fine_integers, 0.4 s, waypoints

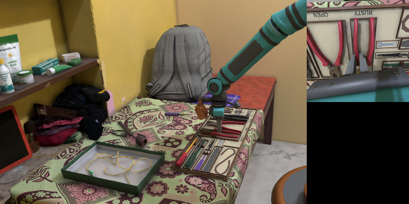R 376 -425 37, 0 0 -100, 48 88 0, 11. Base. Camera 931 830 725, -18 -91 -36, -97 23 -8
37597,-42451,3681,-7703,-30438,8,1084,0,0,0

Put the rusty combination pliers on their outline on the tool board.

37582,-42481,3160,-7705,-30448,-6,18,3,3,2
